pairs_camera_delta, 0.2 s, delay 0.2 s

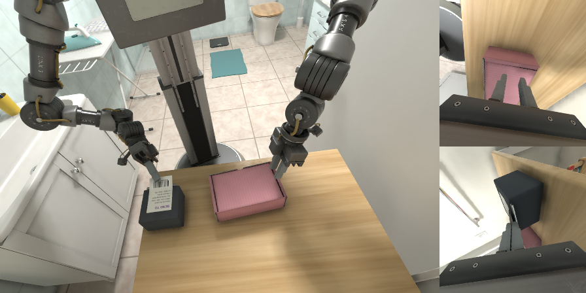R -208 104 675, 55 76 -34, 8 35 93, 0. L 168 70 607, -14 75 65, 18 66 -73, 26. Base. Camera 645, -12 -64 -76

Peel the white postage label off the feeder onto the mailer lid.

R: position x=-2 y=-46 z=-35 rotation rx=+0.5 ry=-1.7 rz=-1.3 grip=-1 | L: position x=+0 y=+0 z=+0 | base forward=+0 left=+0 turn_left=+0.0
